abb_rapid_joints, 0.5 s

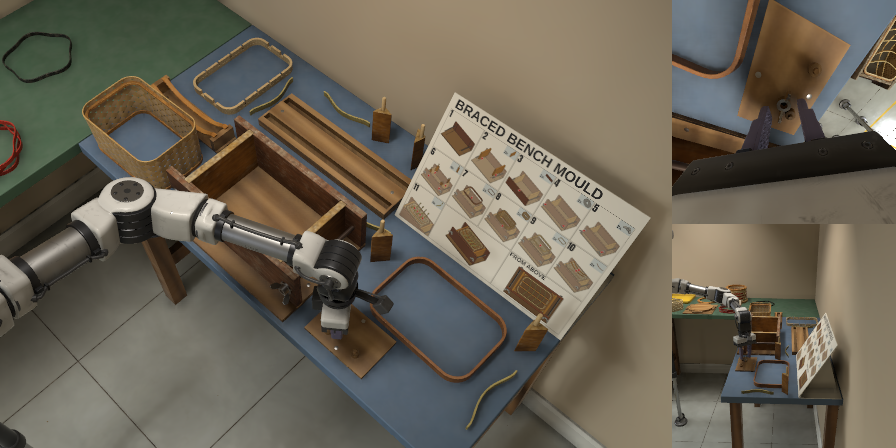R joints -27 77 89 79 -77 -88 -14, 815 -136 40, 0 0 -100, -62 -78 0, 36. Torso joints 685. Base. Camera 518 -620 1264, 28 46 -84, 85 -53 -1
MoveAbsJ [-27.1,76.6,89.3,79.3,-76.7,-88.1,-13.9], vmax, fine, tool0;
g_MoveTo 36.0;
Set_torso [684.7];
Set_base [0.0,0.0,0.0];

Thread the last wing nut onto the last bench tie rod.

MoveAbsJ [-26.8,75.1,90.0,78.5,-75.4,-86.9,-13.9], vmax, fine, tool0;
g_MoveTo 0.0;
Set_base [0.1,0.0,0.0];
